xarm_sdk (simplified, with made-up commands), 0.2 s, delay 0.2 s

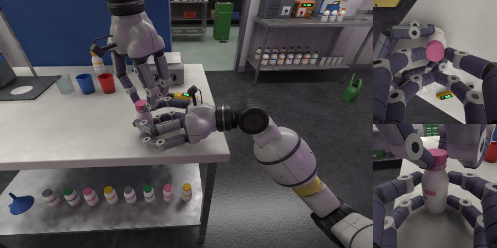R 665 -7 53, 39 90 -21, 92 -39 0, 46, tips 30 -35 233, 29 36 234, -29 37 234, -29 -36 233. L 686 -27 141, 4 -8 -100, 84 55 -1, 32, tips 29 29 233, 29 -29 234, -29 -9 230, -29 10 230. Camera 163 -21 436, 76 -19 -62, -24 -97 0
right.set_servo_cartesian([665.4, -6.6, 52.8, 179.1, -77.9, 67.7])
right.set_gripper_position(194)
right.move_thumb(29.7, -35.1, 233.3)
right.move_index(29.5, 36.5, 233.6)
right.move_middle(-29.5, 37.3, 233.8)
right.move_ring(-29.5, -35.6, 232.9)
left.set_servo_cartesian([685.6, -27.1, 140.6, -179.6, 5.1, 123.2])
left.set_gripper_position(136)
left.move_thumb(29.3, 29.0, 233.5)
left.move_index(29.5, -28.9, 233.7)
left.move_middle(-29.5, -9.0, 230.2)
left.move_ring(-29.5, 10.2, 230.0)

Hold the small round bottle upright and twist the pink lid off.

right.set_servo_cartesian([665.3, -7.0, 52.0, 179.7, -78.2, 67.0])
right.set_gripper_position(130)
right.move_thumb(29.7, -12.1, 225.3)
right.move_index(29.5, 0.5, 219.6)
right.move_middle(-29.5, -0.7, 218.8)
right.move_ring(-29.5, -1.7, 220.3)
left.set_servo_cartesian([697.4, -8.3, 145.5, -179.7, 4.8, 165.3])
left.set_gripper_position(74)
left.move_thumb(29.1, 3.9, 223.3)
left.move_index(28.5, 9.1, 217.7)
left.move_middle(-29.5, 17.0, 216.2)
left.move_ring(-29.5, -15.7, 217.0)
